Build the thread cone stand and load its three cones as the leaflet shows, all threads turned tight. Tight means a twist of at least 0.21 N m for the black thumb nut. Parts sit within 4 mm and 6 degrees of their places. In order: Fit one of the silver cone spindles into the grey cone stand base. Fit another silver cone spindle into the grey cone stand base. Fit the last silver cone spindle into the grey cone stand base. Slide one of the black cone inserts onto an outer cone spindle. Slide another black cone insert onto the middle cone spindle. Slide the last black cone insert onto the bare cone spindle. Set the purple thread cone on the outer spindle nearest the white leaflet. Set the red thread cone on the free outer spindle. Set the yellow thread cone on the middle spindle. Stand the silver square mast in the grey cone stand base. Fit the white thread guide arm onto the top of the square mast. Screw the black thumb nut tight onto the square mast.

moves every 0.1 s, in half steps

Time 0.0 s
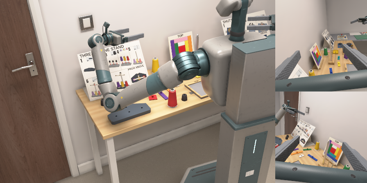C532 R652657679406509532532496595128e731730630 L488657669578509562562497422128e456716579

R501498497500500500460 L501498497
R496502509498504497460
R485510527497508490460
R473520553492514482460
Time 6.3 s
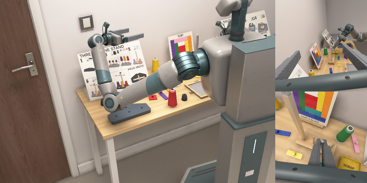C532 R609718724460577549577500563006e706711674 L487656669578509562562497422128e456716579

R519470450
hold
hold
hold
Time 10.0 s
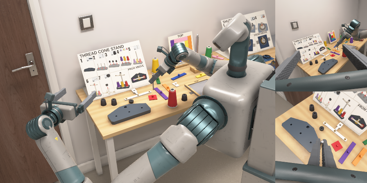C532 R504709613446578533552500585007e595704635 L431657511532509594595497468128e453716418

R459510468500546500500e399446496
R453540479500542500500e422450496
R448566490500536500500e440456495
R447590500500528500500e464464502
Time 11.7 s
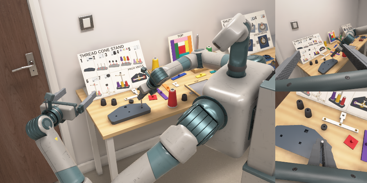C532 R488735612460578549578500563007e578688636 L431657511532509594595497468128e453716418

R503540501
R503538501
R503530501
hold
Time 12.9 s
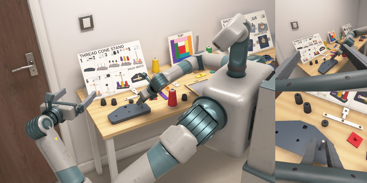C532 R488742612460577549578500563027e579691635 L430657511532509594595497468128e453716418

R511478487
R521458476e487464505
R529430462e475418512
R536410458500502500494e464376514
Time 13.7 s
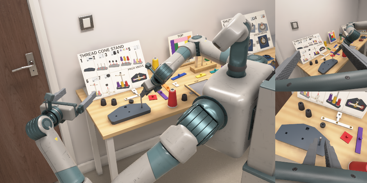C532 R494723606461577551580501560021e574668638 L430657510532509594595497468128e453716418

R574454568502512499500
R593466590502514499500
R604480601502514499500e637486541
R610488607501512502500e651486533
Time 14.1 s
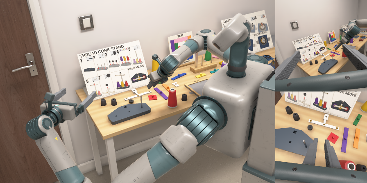C532 R507718618465577554584500555021e588663643 L431656511533509594595497468128e453716418

R611492609501512502500
R613496608501512502500
R611498609500512500500
R613498608502512499500
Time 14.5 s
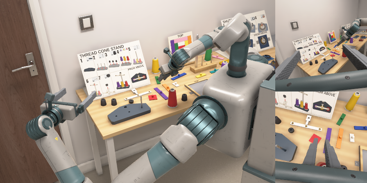C532 R521717632467576556587501550021e613662647 L431657511532509594595497468128e453716418

R611498609502510499500
R613498608503510501500
R613498608503510501500
R613498608503512501500
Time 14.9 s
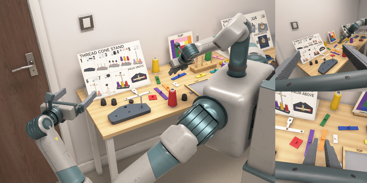C532 R540717651471576558589500545021e638662645 L431656511532509594595497468128e453716418

R611498609503512501500
R611498609501512502500
R612498606501512502500
R613500608501512502500
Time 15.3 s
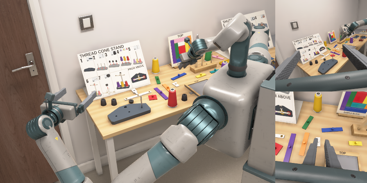C532 R557717668474576560592500539021e658662638 L431656511532509594595497468128e453716418

R613500608503512501500
R611502609503510501500
R610508607503510501500
R612512606503512501500
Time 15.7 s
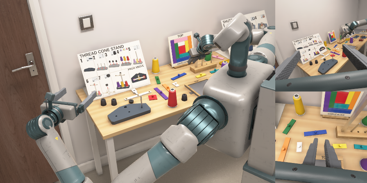C532 R573718685477575562594501534021e673661631 L431656511532509594595497468128e453716418

R611516605503512501500
R611518605503512501500
R609522606503512501500
R609526606502512499500
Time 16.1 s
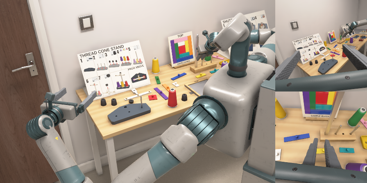C532 R590721701481575564596501528021e681659625 L431656511532510594595497468128e453716418

R611530605502514499500
R610534603502514499500
R606534600503514501500
R600532595503512501500
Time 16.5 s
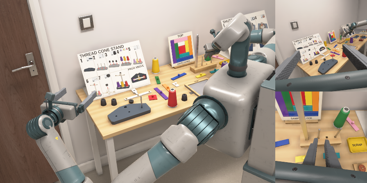C532 R604725715485574565598500522021e683659624 L431656511532510594595497468128e453716418

R585528580503510501500
R569520564503508501500
R543512540
hold
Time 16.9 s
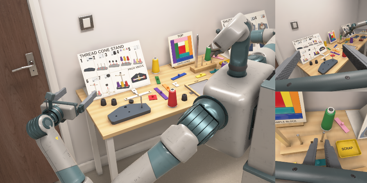C532 R618730729488574567599501517021e683659624 L431656511532510594595497468128e453716418

R510500506
hold
hold
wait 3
R498498497
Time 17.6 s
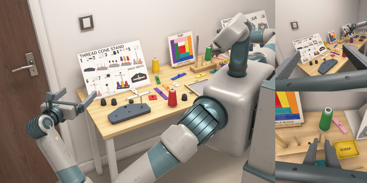C532 R619731730489573567599501516021e683659624 L431656511532510594595497468128e453716418

R497498495
hold
hold
hold
hold
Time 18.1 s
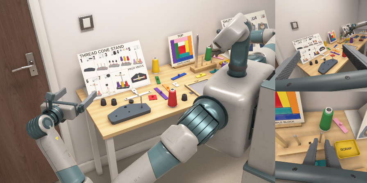C532 R619731729489573567599501516021e683659624 L431656511532510594595497468128e453716418

R497508511
R492520526499502498500
R489538541
R487548549
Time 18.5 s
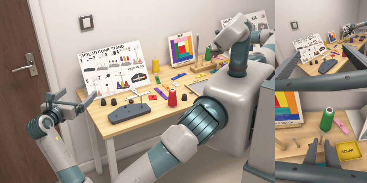C532 R617734733489574566599500515021e680661626 L431656511532510594595497468128e453716418

R490548547
R492538539
R496524525
hold
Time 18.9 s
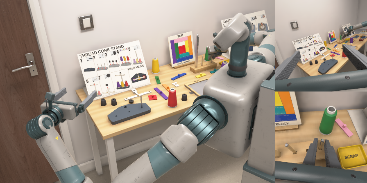C532 R616741740490574566599500515021e673664630 L431656511532510594595497468128e453716418

hold
R502498499502500499479
hold
hold
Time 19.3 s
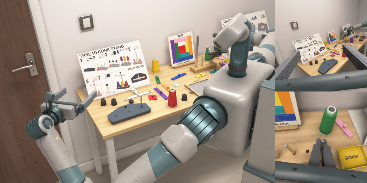C532 R616741740490574567599499515006e673664631 L431656511532510594595497468128e453716418

hold
hold
hold
hold
hold
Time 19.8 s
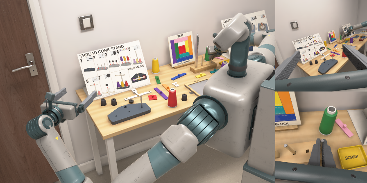C532 R616741740490574567599499515006e673664631 L431656511532510594595497468128e453716418

R501472497
R501448497
R501420497
R498410497
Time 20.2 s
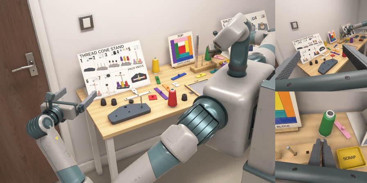C532 R616737740490574567599499515006e674663630 L431656511532510594595497468128e453716418

R490416487500498500500
R480428473500494500500
R460444447500490500500
R442456423500486500500
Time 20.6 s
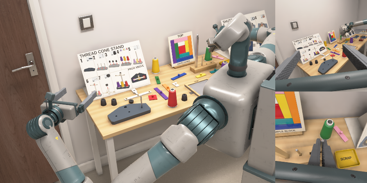C532 R614724737489574567598499517006e677661628 L431656511532510594595497468128e453716418

R423462401500484500500
R415464388498482501500
R408466380498480501500
R404466377498478501500
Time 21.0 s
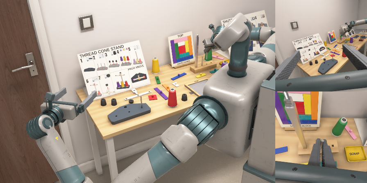C532 R602719721483574565597499526006e680659626 L431656511532510594595497468128e453716418

R403468376500478500500
R401468377498478501500
R400470378500478500500
R397472381498480501500
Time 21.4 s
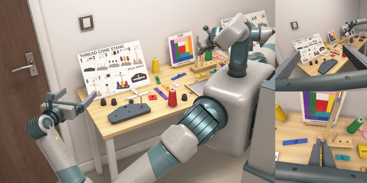C532 R587714703476574563593499537006e681659625 L431656511532510594595497468128e453716418

R394476383498480501500
R390480385498480501500
R385482388500480500500e440510539 Le499500503
R384486391500480500500
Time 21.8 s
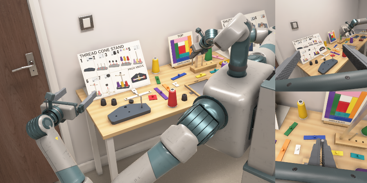C532 R570711686469574560589500546006e675660630 L431656511532510594595497468128e453716418

R380488396501480502500
R379492399500480500500
R378494400500482500500
R377496402500482500500
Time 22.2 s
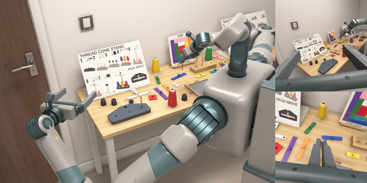C532 R551710670463574557583500555006e661662637 L431656511532510594595497468128e453716419

R375498403498482501500e376516546
R375498403498482501500e369514541
R375496403500482500500e367510537
R374496402501480502500e357510529
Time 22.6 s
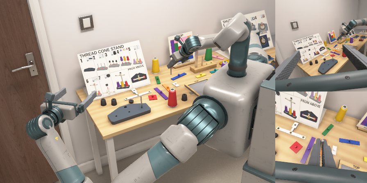C532 R532710656458574552578500563006e642665644 L431656511532510594595497468128e453716419

R375496403501482502500
R375498403501482502500
R375496403498482501500
R377496402500482500500
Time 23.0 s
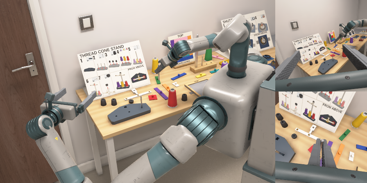C532 R515710643453574549572500569006e620667647 L431657511532510594595497468128e453717419

R377496402500482500500e353504492
R377496402501482502500
R377496402501480502500
R377498402501480502500
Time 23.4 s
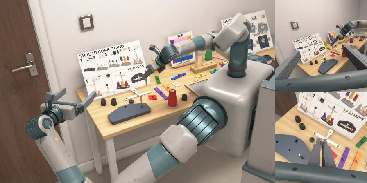C532 R493709626449574544565500576006e598667645 L431657511532509594595497468128e453716418

R377498402499480503500e362502461
R377498402498482501500
R377502402498482501500
R378508404500480500500
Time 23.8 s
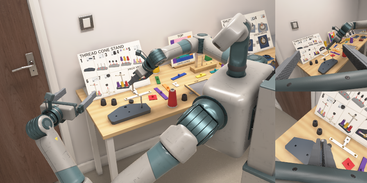C532 R474710612445574538557500582006e577668639 L431657511532509594595497468128e453716418

R382524406501478502500
R389542411501474502500e407530447
R409568426499472503500e437542458
R432588442499472503500e460552467
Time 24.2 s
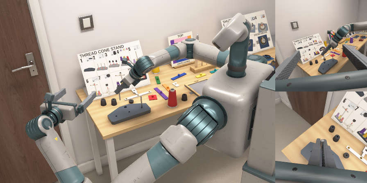C532 R456715598441574532546500589006e561671631 L430657511532509594595497468128e453716418

R460592463499476503500
R480582481499482503500
R495556491
hold
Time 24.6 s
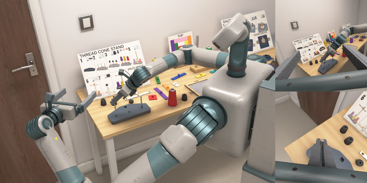C532 R450728593437573525537500593006e560679629 L431657511532509594595497468128e453716418

R503510498500496500500
hold
R503500501
R503498501500500500500
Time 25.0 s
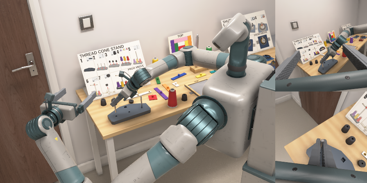C532 R451730593436573524535500594006e561680629 L431657511532509594595497468128e453716418

hold
R503498501
R504498502
R505498501
hold
R505498501
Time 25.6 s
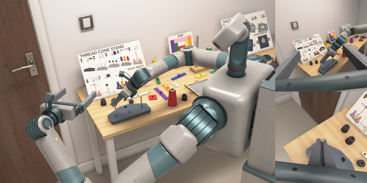C532 R451730593436574524535500594006e561680629 L431657511532509594595497468128e453716418

hold
hold
hold
R503514501
R503530501
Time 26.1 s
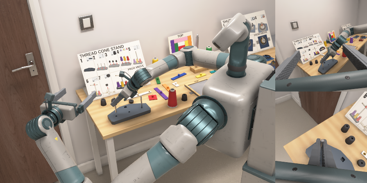C532 R451731593437574524535500594006e561680629 L431657511532509594595497468128e453716418

R503538501
R501538502
R501532502
R502530499
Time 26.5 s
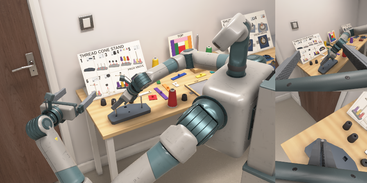C532 R451737594437574524535500594006e562684629 L431657511532509594595497468128e453716418

R502530499e497512495
R504530500e497512495
R504522500
hold
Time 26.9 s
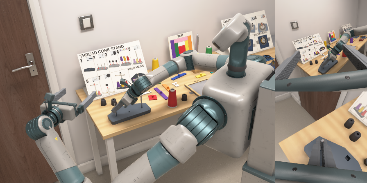C532 R451741594436573524535500594006e562687628 L431657511532509594595497468128e453716418

hold
hold
R504502500501500497521
hold
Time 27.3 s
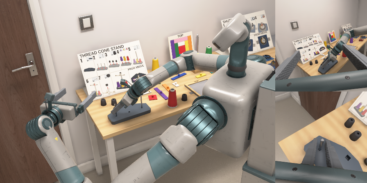C532 R451742594437574524535500594027e562687628 L431657511532509594595497468128e453716418

hold
R502496499500500500500
R510486497
R527468491
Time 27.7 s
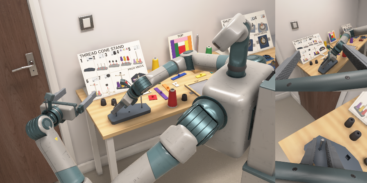C532 R451741593437574524535500594027e562687628 L431657511532509594595497468128e453716418

R546446480500502500494
R567426468500504500500
R577422461500508500500
R576432456500512500500e497468506
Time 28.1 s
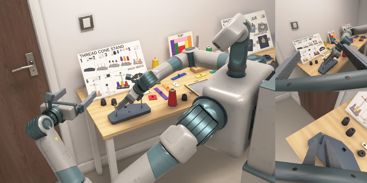C532 R461731589437574525537500593021e564683631 L431656511533509594595497468128e453716418

R579448473500514500500e504478507
R588462500500518500500e524482518
R603472535500518500500
R617482567499520498500
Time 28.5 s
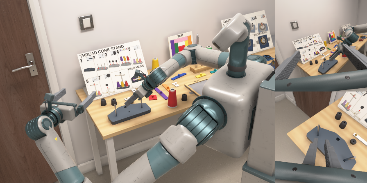C532 R474725589439573531545500589021e567680633 L430657511533509594595497468128e453716418

R624488588499518498500
R625494601499518498500e632486553
R625496608500516500500
R623498609500516500500
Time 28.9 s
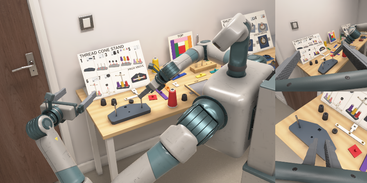C532 R490724602442574535552501585021e586678641 L431657511532509594595497468128e453716419

R623498609502514499500
R623498609501514497500e662480525
R621500610501514497500e667474517
R621500610499516498500e668470507
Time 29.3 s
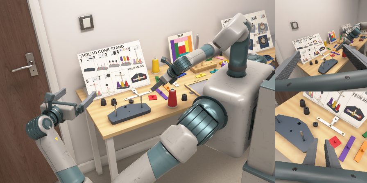C532 R511724621446574540559500581021e611676646 L431657511532509594595497468128e453716418

R621500610500516500500e668472496
R623500609500516500500e667472485
R623498609500516500500e663470475
R623498609500514500500e657468465
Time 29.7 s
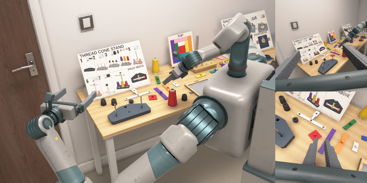C532 R527724636449574543565500576021e637671644 L431656511532509594595497468128e453716419

R621498610500514500500e653466458
R621498610500514500500e641466452
R621498610500516500500e630464449
R621498610500516500500
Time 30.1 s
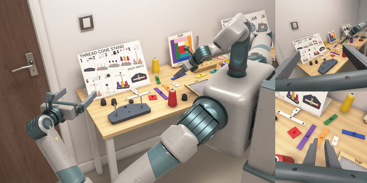C532 R547724655453574547571500570021e660666637 L431656511532509594595497468128e453716419

R623498609500516500500
R623498609500514500500
R622498608500514500500
R622496608502514499500
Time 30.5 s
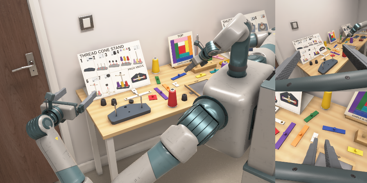C532 R566724672456574551576501565021e677661628 L431656511532509594595497468128e453716419

R622498608502516499500
R620496609502516499500
R621496610500516500500
R621498610500516500500
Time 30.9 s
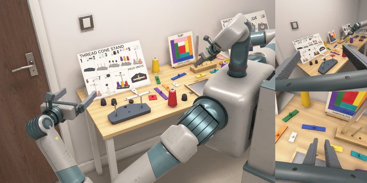C532 R584724688461575554581500558021e686658621 L431656511532510594595497468128e453716419

R618500612500516500500
R613504617500518500500
R597510620500520500500
R574518621502522499500
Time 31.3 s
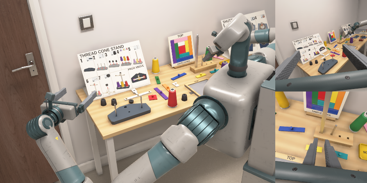C532 R599725704465575556586501552021e690656618 L431656511532510594595497468128e453716419

R540524611502522499500
R508528590502520499500
R490526563502516499500
R488516535
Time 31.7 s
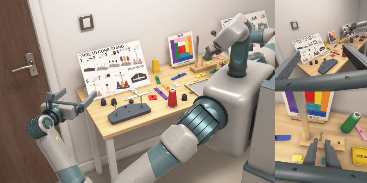C532 R603730720472575560591501542021e683659623 L431656511532510594595497468128e453716419

hold
hold
hold
R499498498500500500500
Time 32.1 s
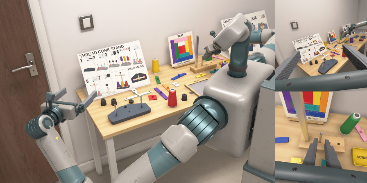C532 R602731722473575561591500541021e682660625 L431656511532510594595497468128e453716419

hold
hold
hold
R494508510
R487522521
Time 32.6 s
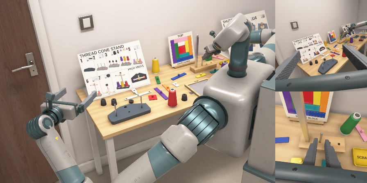C532 R602731722473575561591500541021e681660625 L431656511532510594595497468128e453716419

R480540537
R477550543
R478548542
R483540535
